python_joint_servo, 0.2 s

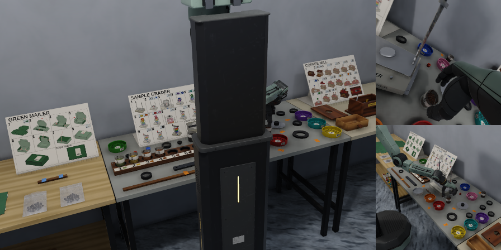R joints 54 28 60 29 -63 -53, 534 -459 93, 0 0 -100, 99 -16 0, 71, tips 20 11 149, 31 101 150, 8 101 150, -13 48 80. Torso joints 738. Base. Camera -1153 386 957, 88 -20 -42, -25 -97 -6
arm.servo_j([0.948, 0.493, 1.043, 0.499, -1.104, -0.918])
arm.gripper.move(0.071)
arm.move_thumb(0.020, 0.011, 0.149)
arm.move_index(0.031, 0.101, 0.150)
arm.move_middle(0.008, 0.101, 0.150)
arm.move_ring(-0.013, 0.048, 0.080)
torso.move(0.738)
base.move(0.000, 0.000, 0.000)

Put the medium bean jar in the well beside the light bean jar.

arm.servo_j([0.948, 0.507, 0.952, 0.521, -1.033, -0.962])
arm.gripper.move(0.061)
arm.move_thumb(0.019, 0.016, 0.149)
arm.move_index(0.031, 0.096, 0.150)
arm.move_middle(0.008, 0.096, 0.150)
